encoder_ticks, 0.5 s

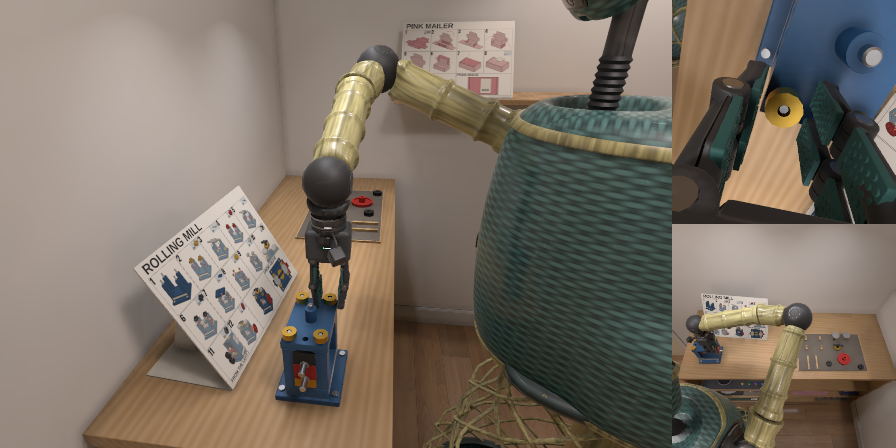R joints 112 -1 80 116 106 71 -6, 407 264 170, 0 0 -100, 87 49 0, 33. Torso joints 656. Base. Camera 43 771 624, 51 -74 -44, -83 -56 -1
3325,2031,2960,3369,3253,2860,1979,33,656,0,0,2048

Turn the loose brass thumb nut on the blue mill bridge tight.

3268,2039,2999,3369,3215,2921,1330,33,656,0,0,2048
